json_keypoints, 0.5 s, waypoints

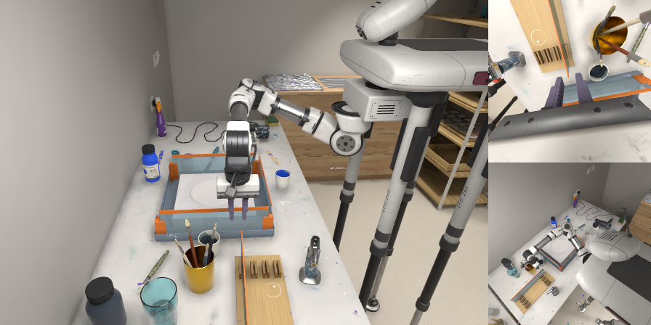R 628 247 225, -1 0 -100, 100 -4 -1, 24. Base. Camera 675 951 797, -8 -87 -50, -100 8 1
{"arm": {"points": [628.4, 247.4, 345.5, 605.8, 248.2, 225.6, 649.5, 246.6, 225.3]}, "base": [0.0, 0.0, 0.000]}

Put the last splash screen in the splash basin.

{"arm": {"points": [622.7, 376.9, 320.8, 600.1, 377.7, 201.0, 643.7, 376.2, 200.7]}}
